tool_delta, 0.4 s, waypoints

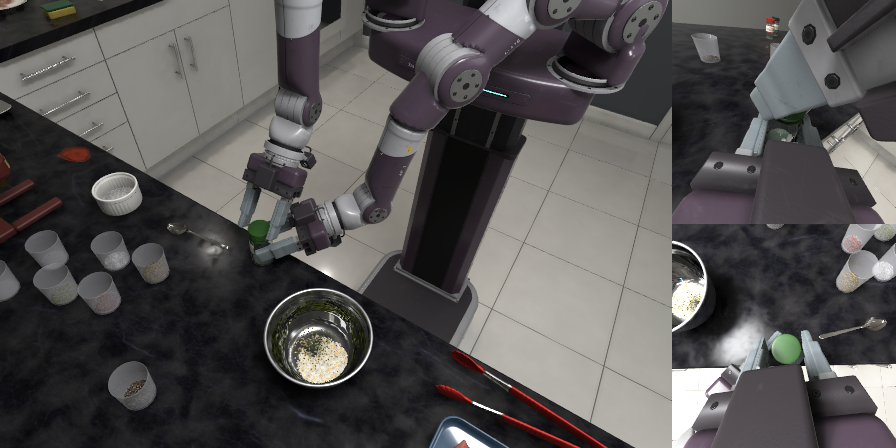R -121 577 526, -32 81 -50, -90 -8 44, 49. L -123 629 529, -93 25 -27, -28 0 96, 42. Camera 670, 2 73 68, 100 -3 0

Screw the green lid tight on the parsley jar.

R501499499511471452500 L500500500500500500490
